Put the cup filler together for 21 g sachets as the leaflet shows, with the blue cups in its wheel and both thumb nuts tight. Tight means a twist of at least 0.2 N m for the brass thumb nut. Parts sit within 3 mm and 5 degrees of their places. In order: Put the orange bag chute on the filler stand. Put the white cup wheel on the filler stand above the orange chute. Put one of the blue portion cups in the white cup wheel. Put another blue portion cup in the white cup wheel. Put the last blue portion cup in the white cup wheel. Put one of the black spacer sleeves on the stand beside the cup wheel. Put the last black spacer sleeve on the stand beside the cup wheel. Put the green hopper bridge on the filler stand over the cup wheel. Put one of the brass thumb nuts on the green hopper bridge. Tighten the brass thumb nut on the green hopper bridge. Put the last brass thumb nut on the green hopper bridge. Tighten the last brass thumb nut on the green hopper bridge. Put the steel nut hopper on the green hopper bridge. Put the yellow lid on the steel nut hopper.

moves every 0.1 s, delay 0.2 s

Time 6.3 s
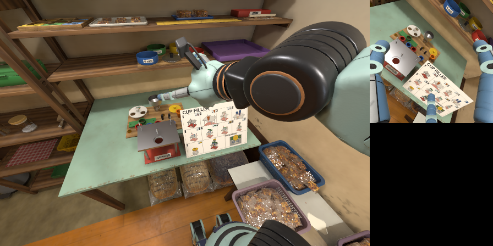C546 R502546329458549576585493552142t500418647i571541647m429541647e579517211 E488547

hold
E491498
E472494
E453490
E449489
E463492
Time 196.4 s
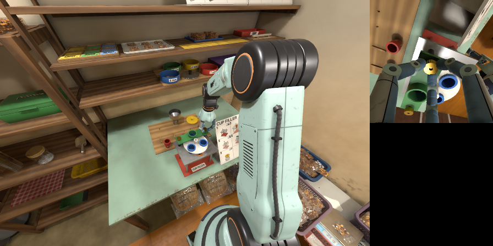C544 R530636379500600500532500405020t500481647i515510646m486509646e537523308 E476544

R499501501500454501500t500496500i504502500m496502500
R499501501501447501500t500496500
R500500501501445500500t500497500
R500500500500445500500t500499500m498501500
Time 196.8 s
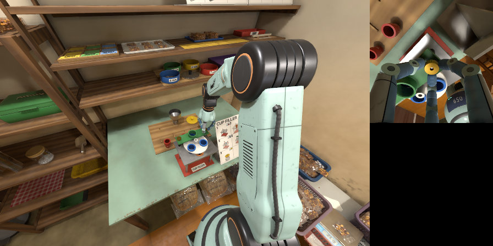C544 R530636379499600500580500439028t500477647i518512646m483511647e537523308 E476544

R500500500500445500500m498501500
R500500500501445501500m498501500
R500500500500446501500i501500500
R500500500500445500500m499500500
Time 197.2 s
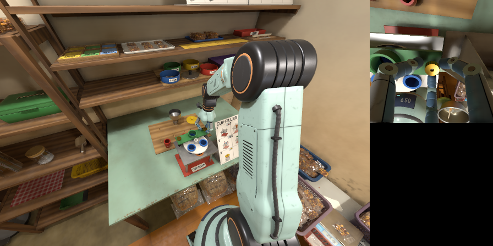C544 R529636379500600500598500518031t500476647i519512646m481512647e537523308 E476544

R500500500500446500500
R500500500500447500500
R500500500501445501500
R500500500501446501500m499500500
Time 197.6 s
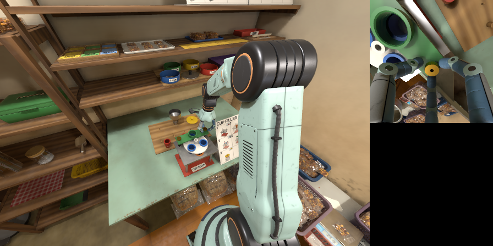C544 R530636379500600500553500585032t500476647i520512646m480512647e537523308 E476544

R500500500500446500500i501500501
R500500500500445500500
R500500500500445500500
R500500500500446500500
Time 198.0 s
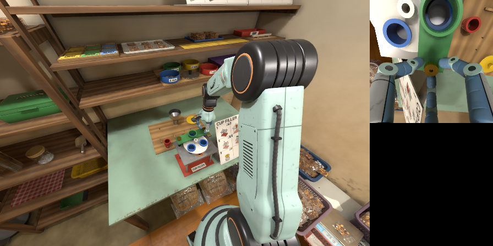C544 R529636379500600500473500596033t500476647i521512647m479512647e537523308 E476544

R500500500500447500500
R500500500501446500500
R500500500501445501500
R500500500500445500500
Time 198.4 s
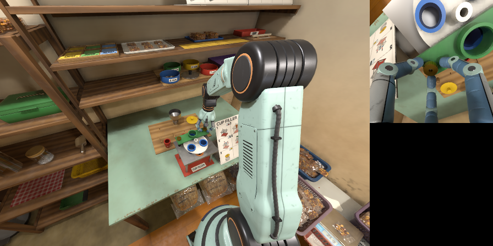C544 R530636379500600500411500546033t500476647i521512647m479512647e537523308 E476544

R500500500500445500500
R500500500500445500500
R500500500501445500500
R500500500501446500500
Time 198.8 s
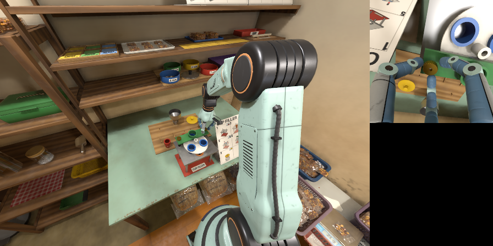C544 R530636379500600500406500465033t500476647i521512647m479512647e537523308 E476544

R500499500500446500500
R500500500500446500500
R500500500500449501500
R500500500500468501500
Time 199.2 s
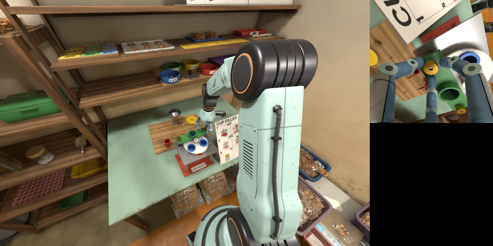C544 R530636379500600500462500407033t500476647i521512647m479512647e537523308 E476544

hold
hold
hold
R500500500500504500500t500506500i495497500m505497500
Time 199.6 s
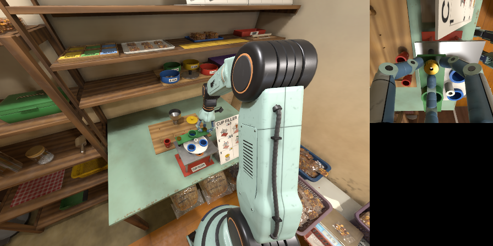C544 R530636379499600500489500401033t500476647i521512647m479512647e537523308 E476544

R500500500500511500500
R500500500500528499500t500506500i495497500
R500500500500545499500t500501499i499499499m505497499
R499500500500553500500t500500499m505497499
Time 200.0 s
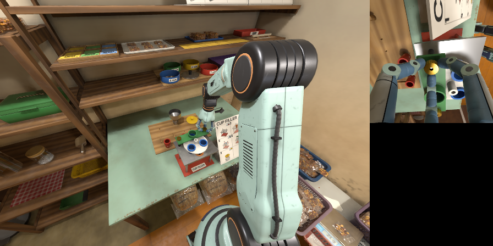C544 R530636379500600500468500405024t500480647i518510647m483510647e537523308 E476544

R500500500499554500500t500506497i492496496m506496497
R501500500499554500500t500513495i486493493m510494494
R500500499500554500500t500517493i481490491m514491491
R500499499500555500500i483490491
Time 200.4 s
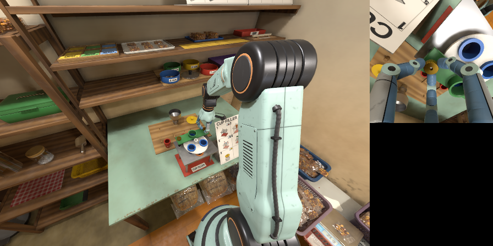C544 R530636379500600500410500457021t500480647i517510646m485509646e537524308 E476544

R500499499499555500500
R499499499499556500500t500514494m515492492
R499499499499556500500i485489492
R499499499499554500500
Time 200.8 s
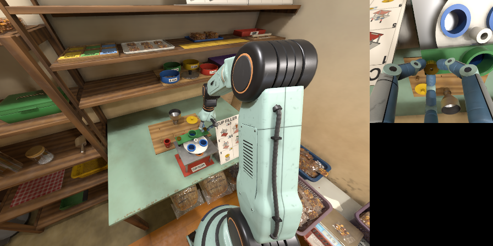C544 R530636379500600500408500539020t500481647i515510646m485508646e537523308 E476544

R499500499499555499500
R498500499500555499500i486488491m516493491
R498499499500555500500
R498499499500556500500
